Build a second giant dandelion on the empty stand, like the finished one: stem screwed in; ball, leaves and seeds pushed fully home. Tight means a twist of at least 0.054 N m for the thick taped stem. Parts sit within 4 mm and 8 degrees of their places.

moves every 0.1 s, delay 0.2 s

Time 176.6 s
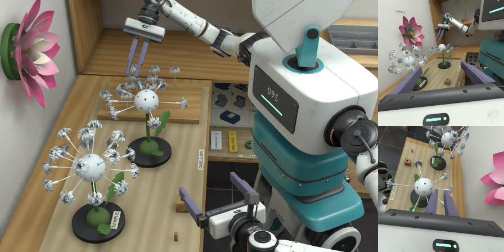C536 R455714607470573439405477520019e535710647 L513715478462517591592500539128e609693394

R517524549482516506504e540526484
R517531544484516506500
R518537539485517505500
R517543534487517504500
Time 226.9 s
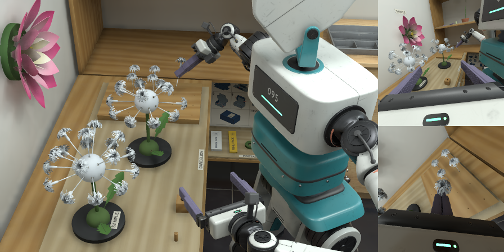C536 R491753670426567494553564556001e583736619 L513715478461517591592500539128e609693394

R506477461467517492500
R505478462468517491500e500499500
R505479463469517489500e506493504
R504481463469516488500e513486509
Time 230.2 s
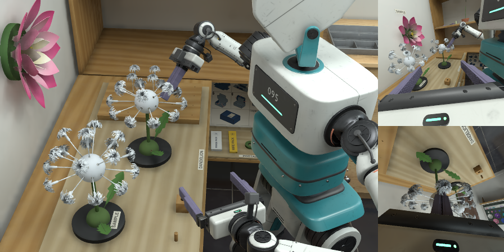C536 R480735601449569448554478418001e578729631 L513715478461517591592500539128e609693394

hold
R500500500500500500500
hold
R500500500
hold
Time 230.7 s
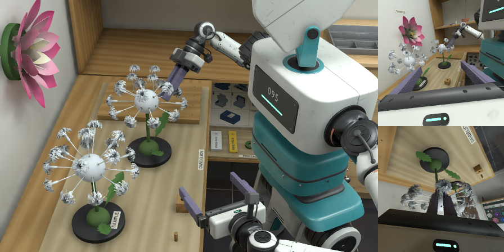C536 R480735601449568448554478419014e578729631 L513715478461517591592500539128e609693394

hold
R504494505
R509487511
R513478520502499503500
R514471529506498506500e502495504
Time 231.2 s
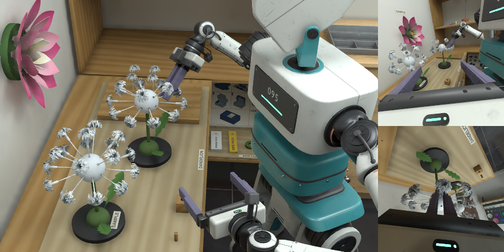C536 R481734602449568448554478419014e578729631 L513715478461517591592500539128e609693394

R504476537514496512500
R492487542521494517503
R486499545527493519500
R486508546531492518500
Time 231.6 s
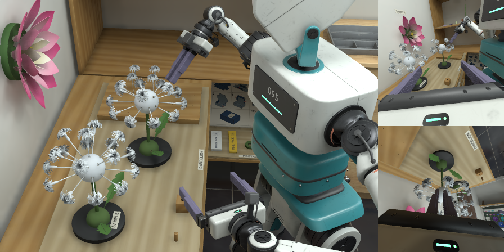C536 R485723614443568454558493419014e579726633 L513715478461517591592500539128e609693394

R488515545534490515500
R490519544535489512505
R493522543536489510500
R496524542536489508500
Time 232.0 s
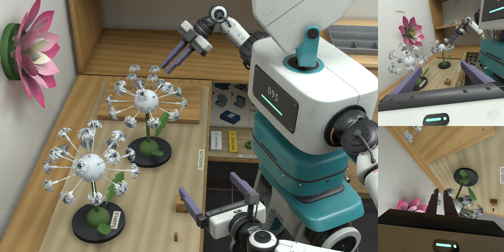C536 R480726634430567476563542435017e580729630 L513715478461517591592500539128e609693394

R498525539536488505500
R499526536536487503500
R500526533536487501500
R500526531536486500504
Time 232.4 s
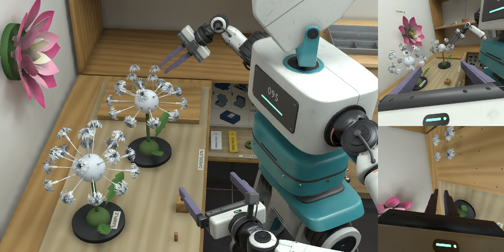C536 R477736652425566499565574480019e585732624 L513715478461517591592500539128e609693394

R500526528536485498500
R500526524536485497500
R501525521535485496500
R500525519534484495505e511494498
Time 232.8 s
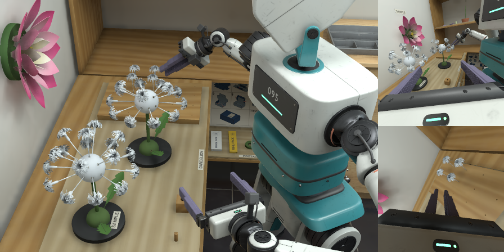C536 R477746665423562515564572527019e590732618 L513715477461517591592500539128e609693394

R498525516534483494500e509492502
R496525513533483493500e506493504
R491525512530485493500e499495508
R485525511525487494500
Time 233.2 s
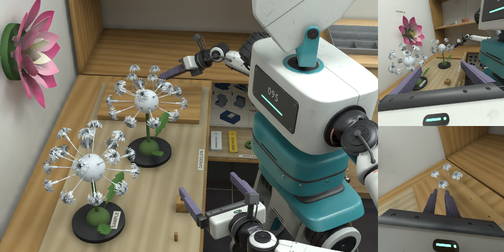C536 R477759674422555529553535577024e594730617 L513715478461517591592500539128e609693394

R479523511514492497500
R475519511
R478514509501500500500
R484509506
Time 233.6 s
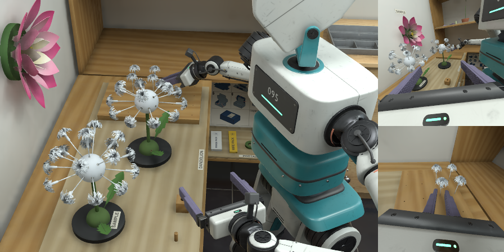C536 R471770680420551533538501592024e591729622 L513715478461517591592500539128e609693394

R492505503
hold
R500500500
hold
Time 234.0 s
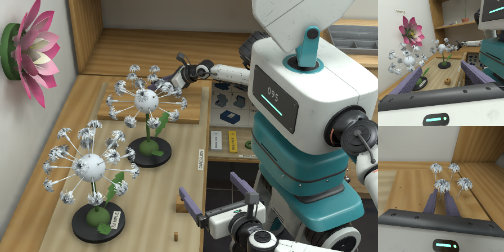C536 R464774683420550533538500592024e583732624 L513715478461517591592500539128e609693394

R500500500500500500476
hold
hold
hold
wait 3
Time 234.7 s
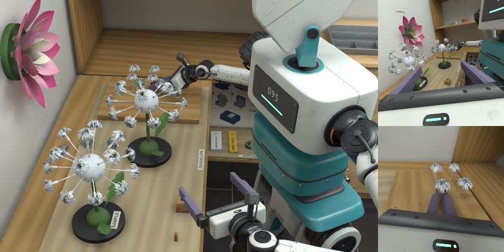C536 R463775683420550533538500592003e583732624 L513715478461517591592500539128e609693394

hold
R500493500
R500484500
R500475500
R498470497499500500500
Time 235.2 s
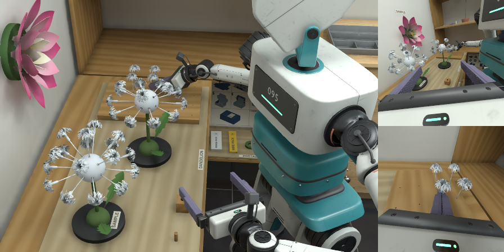C536 R463773683420550533538500592001e583732624 L513715478461517591592500539128e609693394

R491467485494498499500
R483467472489495499500
R475472459485491498500
R471478449482488496500e480483527
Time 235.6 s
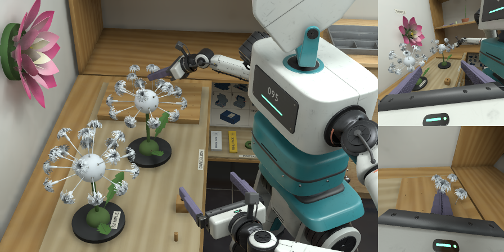C536 R462761680420552530537503593001e583730627 L513715478461517591592500539128e609693394

R472479445480486495500
R476476444480484494500
R480471445482482494500
R484467446484481493500
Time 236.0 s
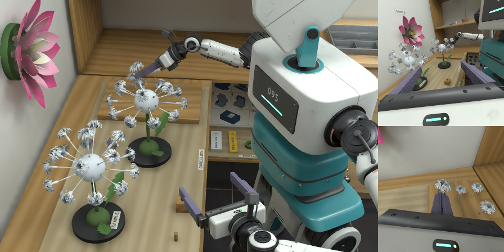C536 R450750659420561502523526594001e575723637 L513715478461517591592500539128e609693394

R490463447486480493500
R495460449487480492500
R499458451489480492500
R502456453491480492500
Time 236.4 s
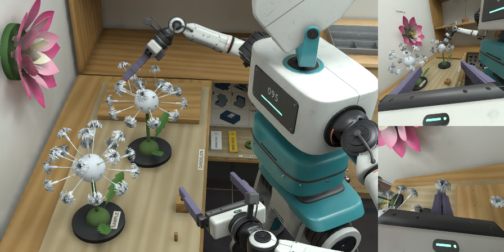C536 R443736635432564466501548588001e560715646 L513715478461517591592500539128e609693394

R506459456492481493500
R508465460494483494500
R508481468496488496500
R507497476498493497500
